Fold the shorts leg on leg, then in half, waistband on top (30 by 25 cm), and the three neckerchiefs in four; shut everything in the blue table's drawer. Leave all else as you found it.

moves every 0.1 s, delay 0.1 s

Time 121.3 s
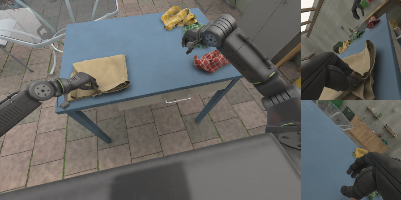C561 R541601374495598517473483595026t512520604i518559605m503559605r489559602l477561591e600586294 L437625339528591529437541434000t513465604i518455606m503460606r489462603l477460592e380582245 E488560

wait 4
Lt506459471
L499499498499500501500t505464477i497523488m502511493r500498500l499498500
L498499498498500502500t502485492i499507496m500497498r499490501l498491501
L497499497497500503500t500509499i499490499m500485499r499484500l499482501
L497499496497500504500t499518501i499484500m501484500r500483500l500482500
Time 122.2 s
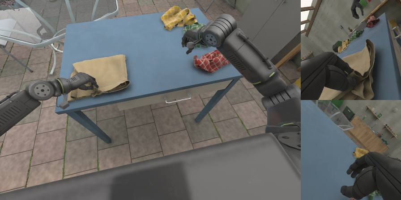C561 R541601374495598517473483595026t512520604i518559605m503559605r489559602l477561592e600586294 L436625339527592527436538433000t513465603i518452606m502454605r489453603l475451593e380581245 E488560

L497499496497500504500t500521501i499485499m502484499r501490499l501489499
L497498496497500504500t500513501i500492500m501491500r501492499l501493499
L497499497497500503500t500504500m500496500
L497499496496500503500t500499500i500501500r500497500
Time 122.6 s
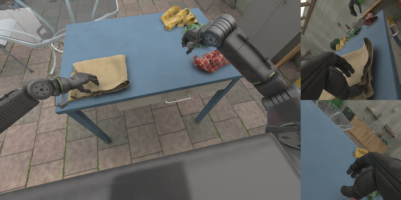C561 R541601374495598517473483595026t512520604i518559605m503559605r489559602l477561591e600586294 L435625337523594524434533432033t513484605i518438606m504439605r490440602l476438592e379579245 E488560

L497499497496500503500
L497498497497500503500m500501500
hold
L499499498499500501500
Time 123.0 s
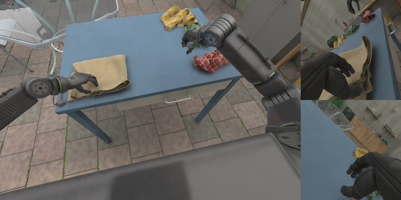C561 R541601374495598517473483595026t512520604i518559605m503559605r489559602l477561591e600586294 L434625337520596521434528431030t513482604i517439606m503439605r490439602l476438592e379578246 E488560

hold
hold
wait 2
L496500494499499502500
L491501489497498503500
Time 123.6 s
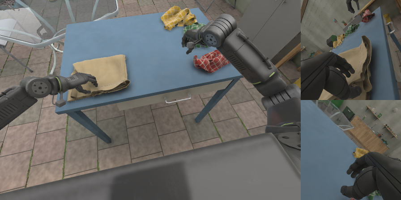C561 R541601374495598517473483595026t512520604i518559605m503559605r489559602l477561591e600586294 L434625336519596520433528431030t513482604i517439606m503440605r490439602l476438592e378578246 E488560

L485501484496497504500
L482501483495496504500
L478500483495495504500
L477498485495493504500
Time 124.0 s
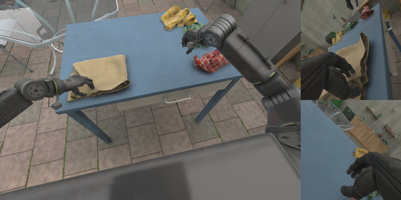C560 R541601374495598517473483595026t512520604i518559605m503559605r489559602l477561591e600586294 L429625332514598516435522427030t513482604i517439606m503440605r490439602l476438592e376574241 E488560

L475494487496490503500
L475489489497488502500
L475484490498487501500
L477479491499487501500
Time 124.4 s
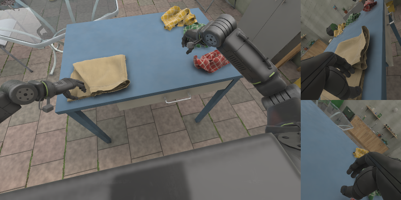C561 R541601374495598517473483595026t512520604i518559605m503559605r489559602l477561592e600586294 L420623328510599513443516419030t513482604i517439606m503440605r490439602l476438592e374569236 E488560

L479476492499488501500
L481474493499489501500
L485475495499491501500
L487478496499492501500
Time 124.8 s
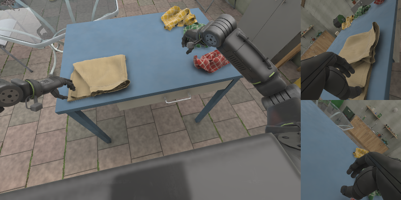C560 R541601374495598517473483595026t512520604i518559605m503559605r489559602l477561591e600586294 L413616325507599513455515412030t513482604i517439606m503440605r490439602l476438592e372563231 E488560

L492485497
hold
L499497499500499500500
hold
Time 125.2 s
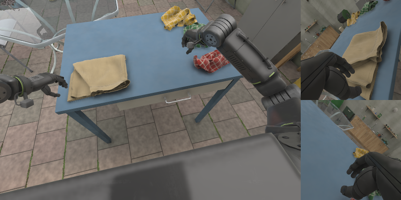C560 R541601374495598517473483595026t512520604i518559605m503559605r489559602l477561591e600586294 L410611325505599513459514410030t513482604i517439606m503440605r490439602l476438592e371561229 E488560

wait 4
L501499499
hold
hold
hold
B500498500
B501492500
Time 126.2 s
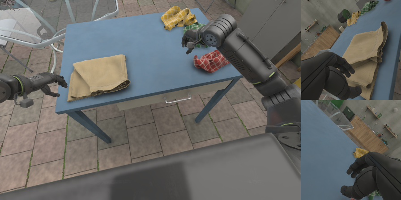C560 R541601374495598517473483595026t512520604i518559605m503559605r489559602l477561591e601586294 L410611325506599513460514409030t513482604i517439606m503440605r490439602l476438592e372561229 E488560

B502482500
L503499500 B503473499
B504464499
B506456499
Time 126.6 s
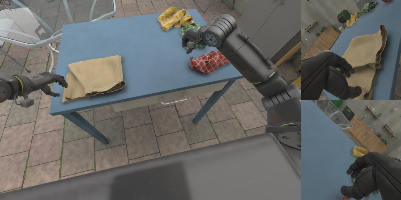C560 R541601374495598517473483595026t512520604i518559605m503559605r489559602l477561591e601586294 L411611325506599513460514409030t513482604i517439606m503440605r490439602l476438592e372562230 E488560

B507448499
B507442499
B507437498
B508433498
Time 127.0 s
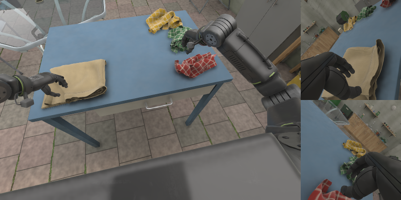C560 R541601374495598517473483595026t512520604i518559605m503559605r489559602l477561591e601586294 L411611325506599513460514409030t513482604i517439606m503440605r490439602l476438592e372562230 E488560

B508430498
B508429499
B508429499
B509430498
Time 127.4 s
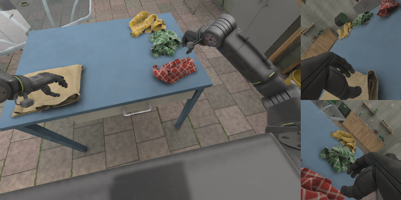C561 R541601374495598517473483595026t512520604i518559605m503559605r489559602l477561591e600586294 L410611325506599513460514409030t513482604i517439606m503440605r490439602l476438592e371562229 E488560

B508433498
B508437499
B507442499
B506447499
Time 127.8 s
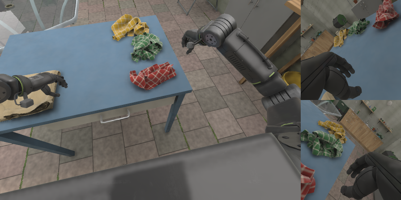C561 R541601374495598517473483595026t512520604i518559605m503559605r489559602l477561591e600586294 L410611325505599513460514409030t513482604i517439606m503440605r490439602l476438592e371562229 E488560

L499500499 B505454499
B505462499
B504472499
B502481499
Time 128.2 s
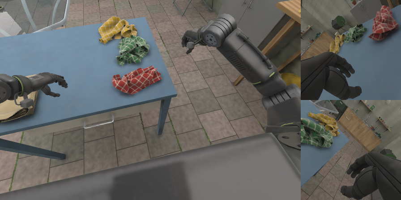C561 R540601373495598517473483595026t512520604i518559605m503559605r489559602l477561591e599586294 L410611325505599513460514409030t513482604i517439606m503440605r490439602l476438592e370562229 E488560

B501490500
hold
hold
hold
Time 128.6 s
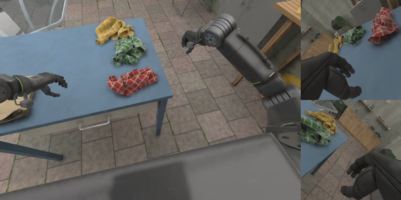C560 R541601374495598517473483595026t512520604i518559605m503559605r489559602l477561591e600586294 L410611325506599513460514409030t513482604i517439606m503440605r490439602l476438592e371562230 E488560

hold
hold
E502498
E517488
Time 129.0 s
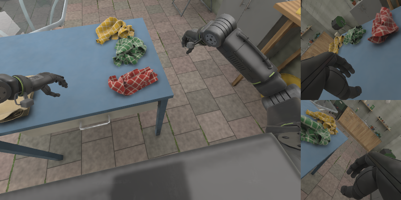C560 R541601374495598517473483595026t512520604i518559605m503559605r489559602l477561591e600586294 L410611325506599513460514410030t513482604i517439606m503440605r490439602l476438592e371562230 E488560

E538474
E551466
E544471
hold
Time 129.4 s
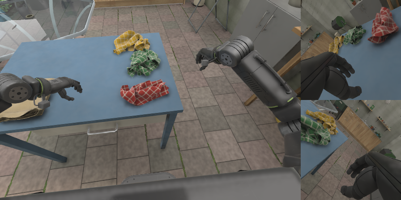C554 R564603363498598517489483598026t512520604i518559605m503559605r489559602l477561591e609588275 L427613337508599512445514417030t513482604i517439606m503440605r490439602l476438592e373564249 E498554

hold
hold
hold
hold
hold
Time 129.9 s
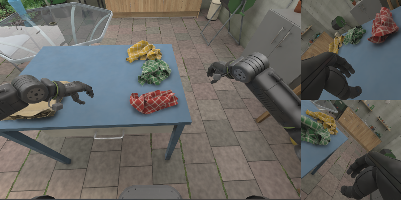C552 R569603360499598517493483598026t512520604i518559605m503559605r489559602l477561592e611588270 L431614339508599511442514420030t513482604i517439606m503440605r490439602l476438592e373564254 E500552

R498500492503498501500t500499500i500502500m500502500r500502500l500501500 L508499502500501500500t500501500i500499500m500499500r500499500l500499500
R495501485507497501500t500493500i500507500m500507500r500507500l500507500 L516499505499502501500t500507500i500494500m500493500r500493500l501494500
R492503476510495502500 L525498509499504502500i500493500m500493500l501494500
R490504472513493502500 L531498512498505502500l500495500
R486506469515492503500 L536498514498505502500
